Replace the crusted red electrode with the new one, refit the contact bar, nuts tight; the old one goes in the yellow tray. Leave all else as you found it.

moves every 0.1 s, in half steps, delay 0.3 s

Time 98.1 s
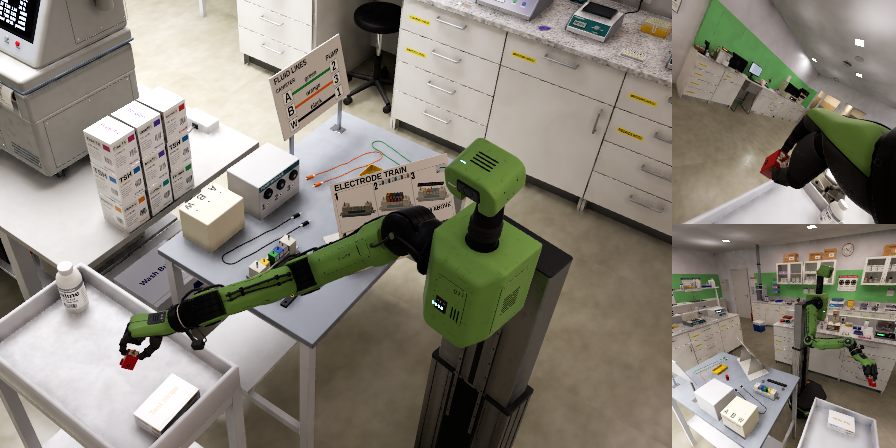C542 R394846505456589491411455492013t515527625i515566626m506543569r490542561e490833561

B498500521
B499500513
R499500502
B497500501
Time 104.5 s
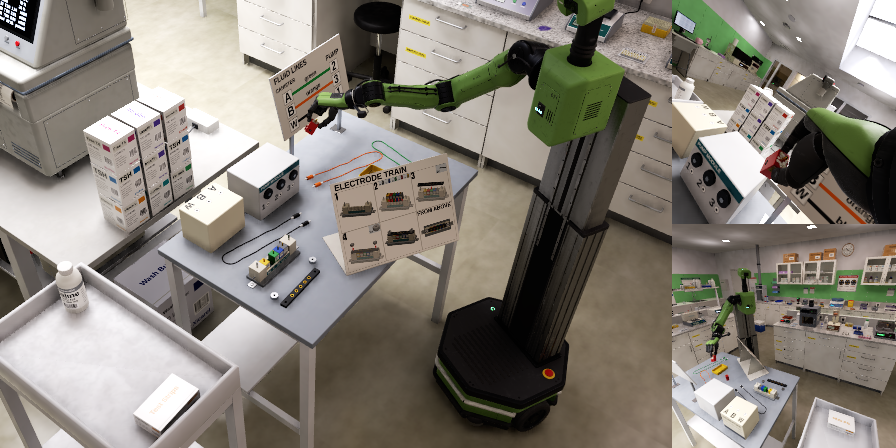C542 R496846751455589507414455523013t515527625i515566626m506543569r490542561e604832770

R499498497
hold
hold
hold
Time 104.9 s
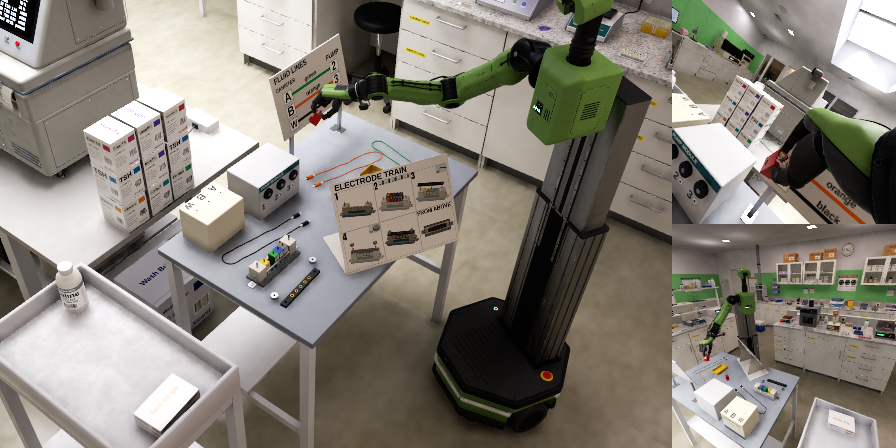C542 R498846761456589509415455527013t515527625i515566626m506543569r490542561e608832776

R514512502501500498500
R533526504500502496500
R558542508498504495500
R577554509497504492500
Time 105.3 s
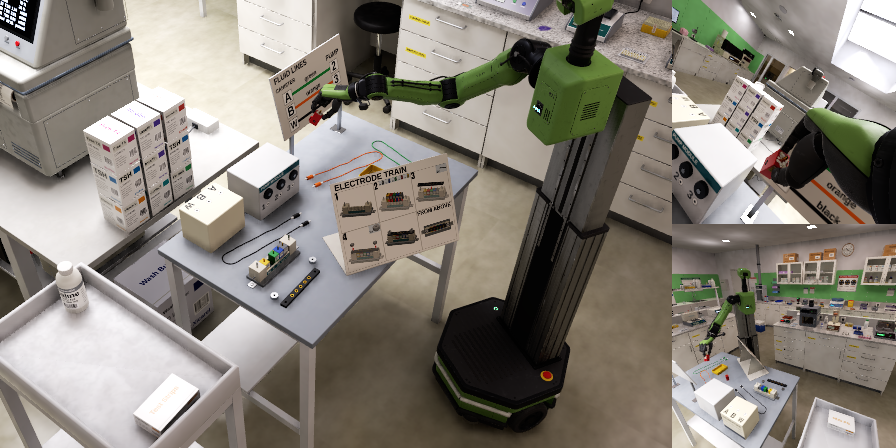C542 R499847761457590509414456527013t515527625i515566626m506543569r490542561e609833776

R591556511496506489500
R599550512496508489500
R599548512495510487500
R596550511496514485500
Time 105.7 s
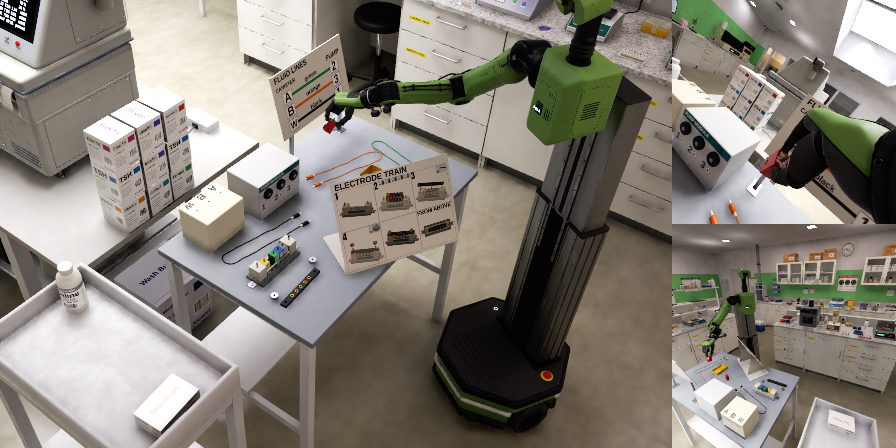C542 R515857763462592509413461531013t515527625i515566626m506543569r490542561e620833786

R584564508495516481500
R569582506495516476500
R557592505496516474500
R549592504499516473500
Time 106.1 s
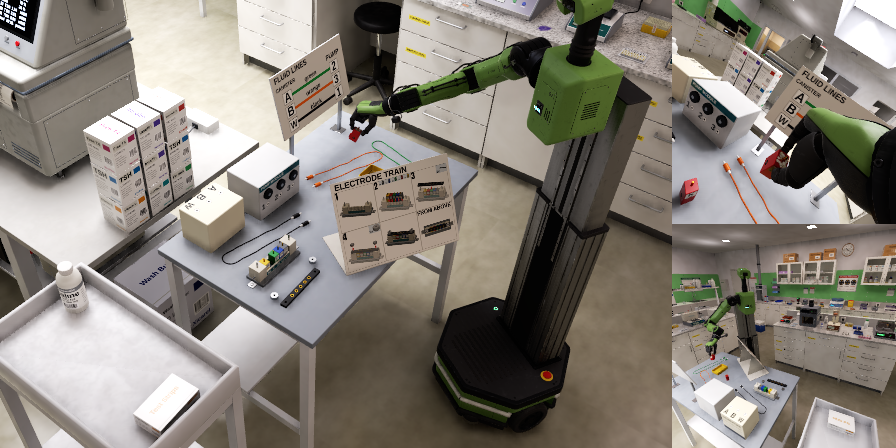C542 R534867766471595508413470539013t515527625i515566626m506543569r490542561e630830795

R544592504499514473500
R540586504498512475500
R529568504500508480500
R519548502499506487500
